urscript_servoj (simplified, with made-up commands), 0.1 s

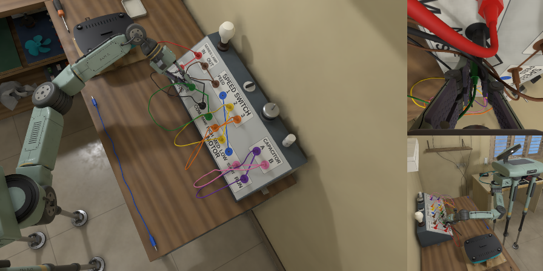R joints -71 85 68 69 -121 -77 -79, 833 232 101, 48 -65 -59, 81 8 58, 13. Torso joints 561. Base. Camera 531 -303 1008, 26 31 -91, 88 -46 10
servoj([-1.2356, 1.4764, 1.1823, 1.2100, -2.1155, -1.3524, -1.3815])
rq_move(227)
set_torso([0.561])
set_base([0.000, 0.000, 0.0000])

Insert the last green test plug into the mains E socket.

servoj([-1.2644, 1.5057, 1.2185, 1.2697, -2.0846, -1.2984, -1.4254])
rq_move(195)
